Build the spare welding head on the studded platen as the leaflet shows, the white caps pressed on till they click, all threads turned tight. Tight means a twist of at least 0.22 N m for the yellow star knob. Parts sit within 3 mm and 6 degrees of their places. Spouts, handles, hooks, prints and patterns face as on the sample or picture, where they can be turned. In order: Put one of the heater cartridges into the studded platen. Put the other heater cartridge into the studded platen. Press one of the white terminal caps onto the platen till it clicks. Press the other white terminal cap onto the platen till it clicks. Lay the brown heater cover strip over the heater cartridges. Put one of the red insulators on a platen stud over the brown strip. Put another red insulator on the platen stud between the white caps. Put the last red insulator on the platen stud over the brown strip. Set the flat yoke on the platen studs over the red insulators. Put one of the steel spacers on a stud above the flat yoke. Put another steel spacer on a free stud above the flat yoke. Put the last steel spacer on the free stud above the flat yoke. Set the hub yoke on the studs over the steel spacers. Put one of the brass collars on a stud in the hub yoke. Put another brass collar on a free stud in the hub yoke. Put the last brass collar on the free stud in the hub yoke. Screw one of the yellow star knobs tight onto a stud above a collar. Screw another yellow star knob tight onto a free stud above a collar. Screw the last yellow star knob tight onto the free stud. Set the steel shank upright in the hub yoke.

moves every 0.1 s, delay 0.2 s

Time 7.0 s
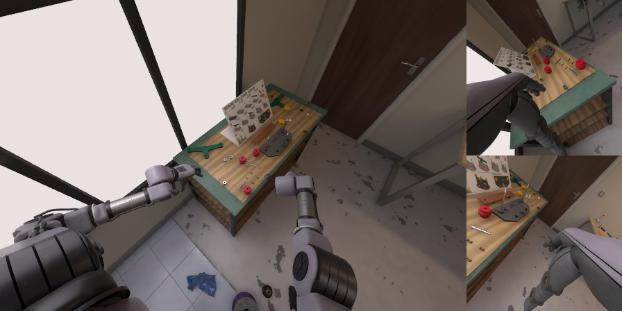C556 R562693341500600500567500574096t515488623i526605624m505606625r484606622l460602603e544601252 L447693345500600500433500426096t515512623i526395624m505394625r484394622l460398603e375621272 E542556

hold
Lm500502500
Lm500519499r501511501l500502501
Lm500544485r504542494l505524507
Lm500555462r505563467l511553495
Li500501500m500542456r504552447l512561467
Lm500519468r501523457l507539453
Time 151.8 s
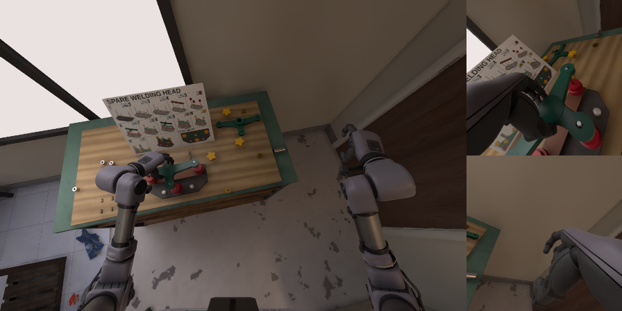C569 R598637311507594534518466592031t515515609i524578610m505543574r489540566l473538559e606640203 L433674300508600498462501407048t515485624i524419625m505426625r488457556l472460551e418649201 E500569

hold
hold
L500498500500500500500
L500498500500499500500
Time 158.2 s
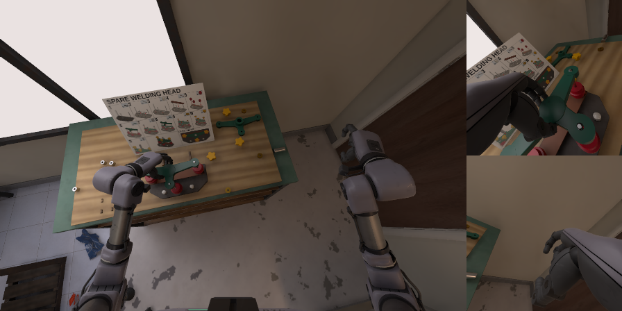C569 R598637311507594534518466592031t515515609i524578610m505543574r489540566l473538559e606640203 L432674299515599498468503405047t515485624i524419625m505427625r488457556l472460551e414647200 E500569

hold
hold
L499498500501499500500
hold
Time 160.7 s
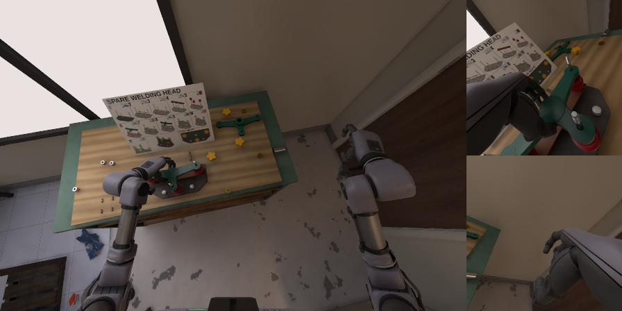C569 R598637311507594534518466592031t515515609i524578610m505543574r489540566l473538559e606640203 L432686299516599498469503405047t515485624i524419625m505427625r488457556l472460551e419649197 E500569

L499500500
hold
hold
L500500501t503470493i499517497m500512496
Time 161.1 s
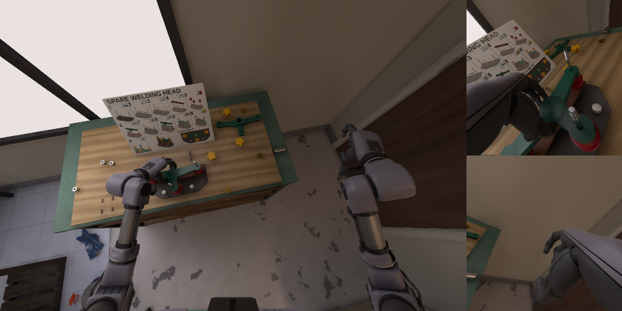C569 R598637311507594534518466592031t515515609i524578610m505543574r489540566l473538559e606640203 L432688299516599499469504405047t515485624i524419625m505427625r488457556l472460551e419649197 E500569

Lt501490499i500506500m500504499
Lt500501500i500499500m500499500
L500499500
L500493499i500499500m500499500
L500485499t500496500i499506500m500497500r500502508l501502506
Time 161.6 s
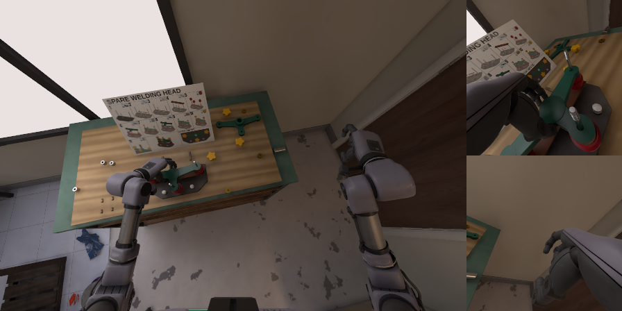C569 R598637311507594534518466592031t515515609i524578610m505543574r489540566l473538559e606640203 L432688300516599499469504405050t515487624i524418626m505426625r488457556l472460551e419649198 E500569

L498471500t501493500i500503500m500503500r500503510l501503508
L493460502500499501500t501486498i500505499m500504498r500502506l501502505
L482455505500498502500t500499500i500502500m500498500r500501504l500501504
L470457507500496502500i500501500
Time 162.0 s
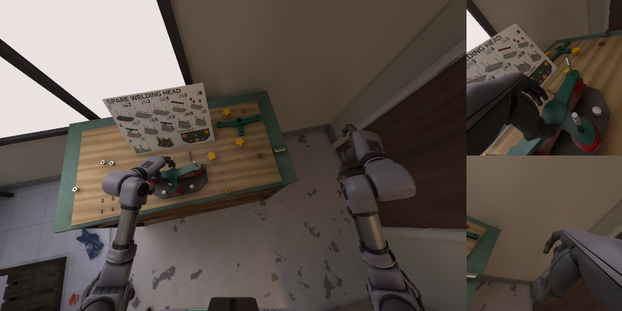C569 R598637311507594534518466592031t515515609i524578610m505543574r489540566l473538559e606640203 L432680300516599499469504405044t515482624i523421626m505426625r489459564l473462557e414647198 E500569

L456470509499496502500
L448485511499496502500t500503500
L444499512500495502500
L445507512501495503500
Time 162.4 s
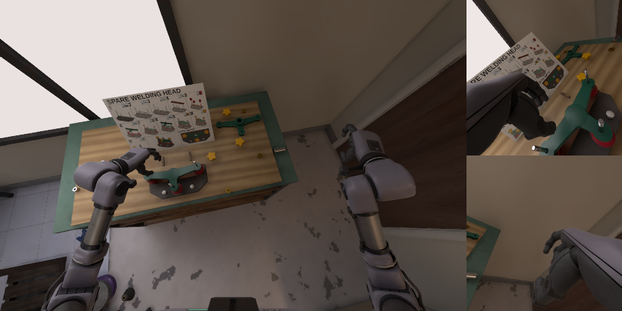C569 R598637311507594534518466592031t515515609i524578610m505543574r489540566l473538559e606639203 L418665303512599499474502404045t515482624i523423625m505423625r489460566l473463559e390632201 E500569

L445514512500495503500
L446518512500495503500
L448521512500495503500
L449524511500495504500
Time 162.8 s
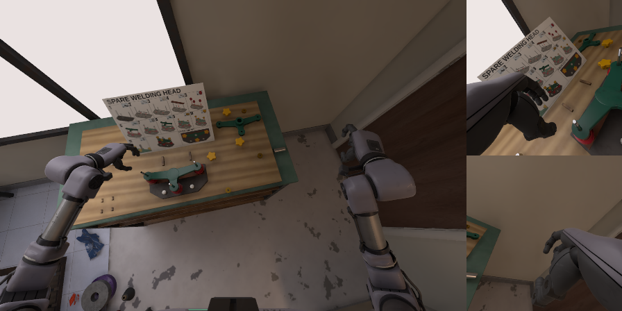C569 R598637311507594534518466592031t515515609i524578610m505543574r489540566l473538559e606639203 L395668308509600499480501402046t515483624i523423625m505423625r489460566l473463559e380621203 E500569

L449527512500495504500
L451528511501495503500
L451530511501495503500
L452532511500495504500
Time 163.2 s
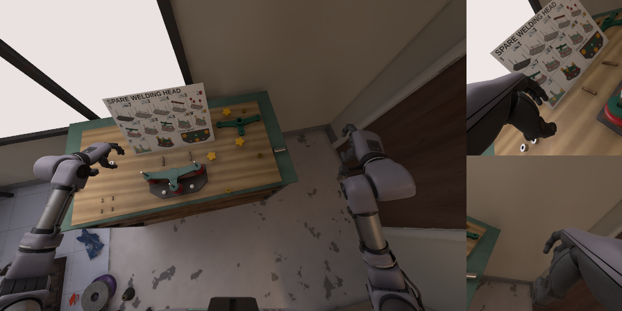C569 R598637311507594534518466592031t515515609i524578610m505543574r489540566l473538559e606640203 L373678312505600500487500401046t515483624i523423625m505423625r489460566l473463559e382624210 E500569

L454534511500496504500
L458535510500497503500
L469532507500498502500
L483526505
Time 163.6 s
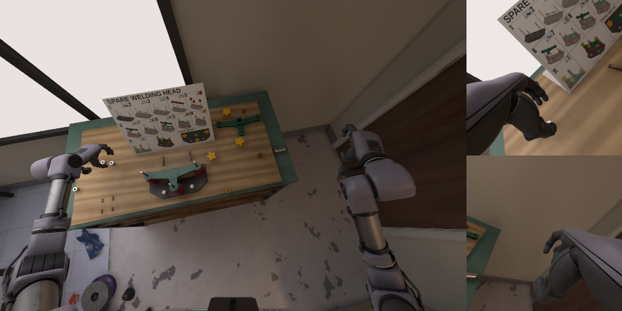C569 R598637311507594534518466592031t515515609i524578610m505543574r489540566l473538559e606640203 L354691317501600500493500400046t515483624i523423625m505423625r489460566l473463559e388626225 E500569

L493518502
hold
hold
hold
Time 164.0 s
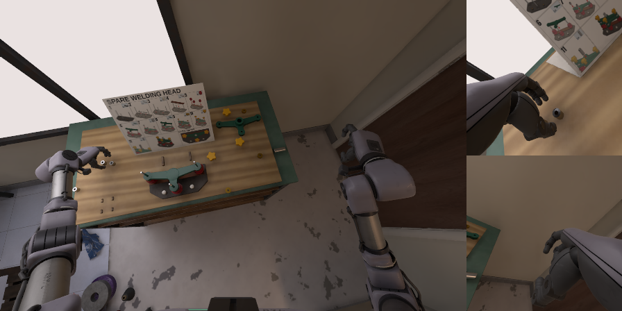C569 R598637311507594534518466592031t515515609i524578610m505543574r489540566l473538559e606640203 L347700318501600500495500400046t515483624i523423625m505423625r489460566l473463559e391625234 E500569

Lt500498500i500502500m500502500
Lt500495500i500505500m500505500
hold
Lt500496500i500505500m500505500
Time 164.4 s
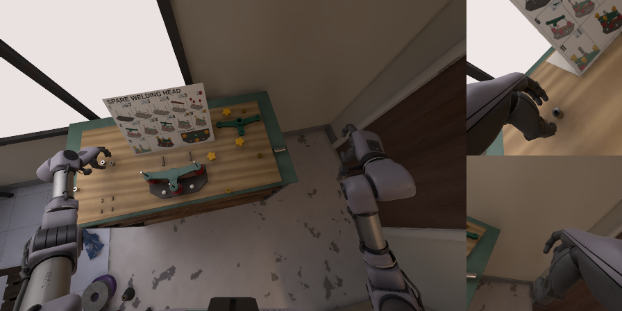C569 R598637311507594534518466592031t515515609i524578610m505543574r489540566l473538559e606640203 L347700318500600500495500400042t515482624i523425625m505425625r489460566l473463559e391625234 E500569

Lt500496500i500504500m500504500
hold
Lt500497500i500502500r500500499
Lt500501500r500499500
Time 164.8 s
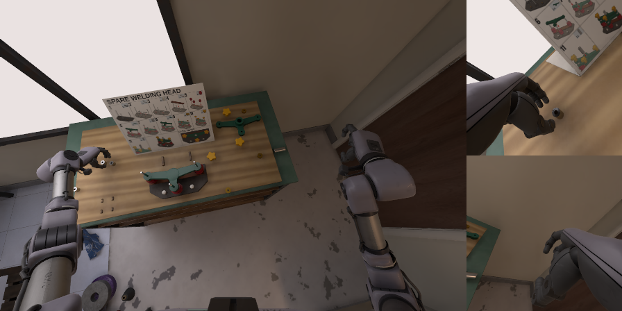C569 R598637311507594534518466592031t515515609i524578610m505543574r489540566l473538559e606640203 L347700318500600500495500400031t515477624i523430625m505430625r489460566l473463559e391625234 E500569

Lt500499500i500501500m500501500r500499500
L503503500r500500501
L507507500r500501500
L509513500
L507517500t500499500i500502500m500502500
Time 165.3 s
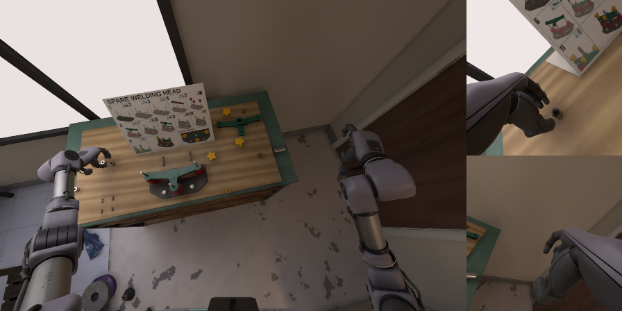C569 R598637311507594534518466592031t515515609i524578610m505543574r489540566l473538559e606640203 L348701318500600500495500400029t515475624i522432625m505432625r489460566l473463559e392626234 E500569

L504516500t500496500i500505500m500505500
L502511500
Lt500496500i500505500m500505500
Lt500496500i500505500m500505500
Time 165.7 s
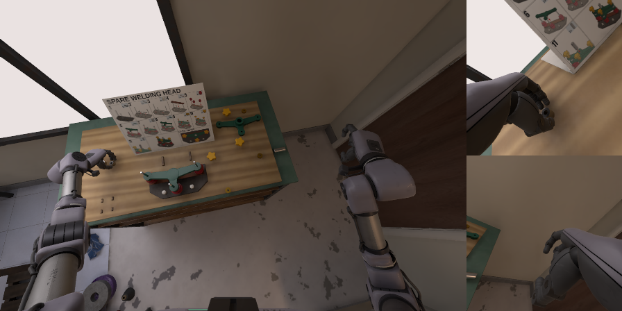C569 R598637311507594534518466592031t515515609i524578610m505543574r489540566l473538559e606640203 L350707318500600500495500400022t515472624i522435625m505435625r489460566l473463559e394627237 E500569

Lt500496500i500505500m500505500
Lt500496500i499505500m500505500
Lt500501500i499506500m500501500
Lt500499500i500501500m500501500
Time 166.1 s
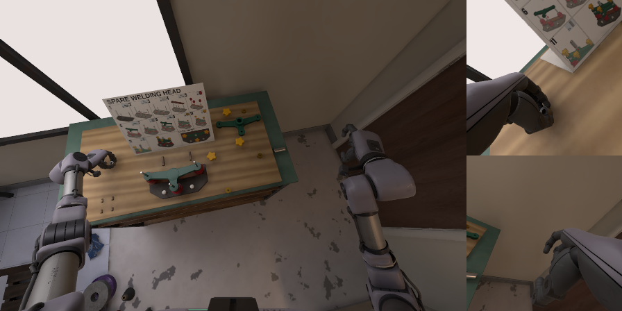C569 R598637311507594534518466592031t515515609i524578610m505543574r489540566l473538559e606640203 L350708318500600500495500400014t515469625i522441626m505440626r489460566l473463559e394627238 E500569

Lt500492498i500502499m500503498r500500499l500500499
Lt501486496i500503498m500505497r500500497l500500498
Lt501488496l500500497
Lt501489497i500505498m500506498r500500497
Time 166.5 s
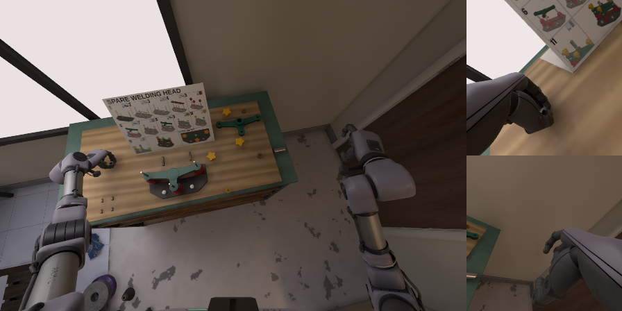C569 R598637311507594534518466592031t515515609i524578610m505543574r489540566l473538559e606640203 L350708318500600500495500400012t515468624i521442625m505440625r489460565l473463558e394627237 E500569

L500499501m500507497r500500497l500500498
L500492501i500506498l500500498
L501483500t501489497r500500497l500500498
L506471497r500499497l500500498
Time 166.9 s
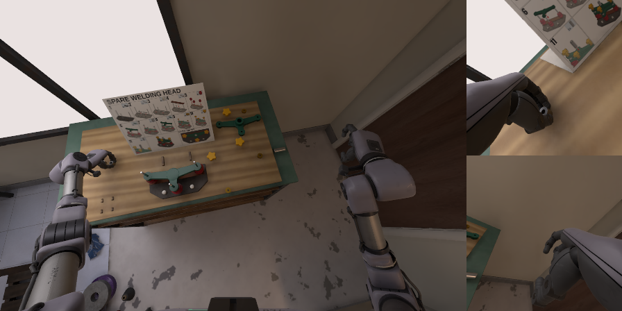C569 R598637311507594534518466592031t515515609i524578610m505543574r489540566l473538559e606640203 L350707318500600500495500400011t515468624i521442625m505441625r489460561l473463556e394627237 E500569

L513462493t501488497l500499498
L525457490t501487496m500507497r500499498l500499498
L533459487t501486496i499506498m500508497r500499498l500499498
L541462485
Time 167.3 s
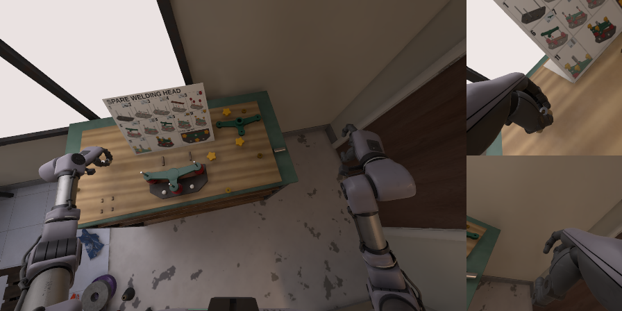C569 R598637311507594534518466592031t515515609i524578610m505543574r489540566l473538559e606639203 L355692316499600500495500400011t515468624i521443625m505441625r488459558l473462553e388628221 E500569

L544467483r500499499l500499499
L546471483r500499499
L548473482
L548475482l500499499
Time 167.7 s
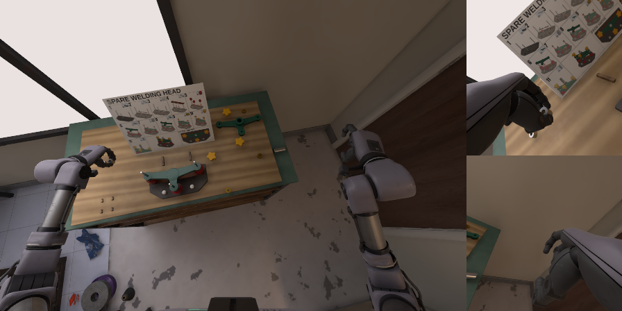C569 R598637311507594534518466592031t515515609i524578610m505543574r489540566l473538559e606639203 L373678310499600500495500400011t515468624i521443625m505441625r488458556l472461552e381623205 E500569

L549477481501499499500
L549480481
L551482481
L552483481
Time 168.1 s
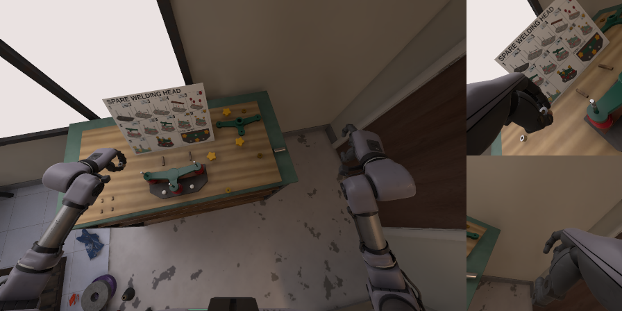C569 R598637311507594534518466592031t515515609i524578610m505543574r489540566l473538559e606640203 L393669302500600502496502400011t515468624i521443625m505441625r488458556l472460551e380621196 E500569

L552486481
L553488480
L554491480
L552495481500501500500
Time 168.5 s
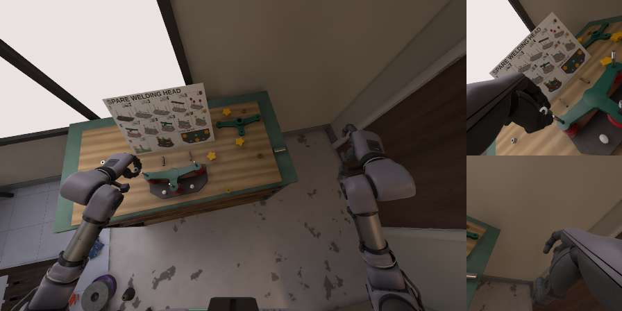C569 R598637311507594534518466592031t515515609i524578610m505543574r489540566l473538559e606640203 L414662294500600502496502400011t515468624i521443625m505441625r488458556l472460551e397636192 E500569

L552500482
L543508485
L534516488
L519517493
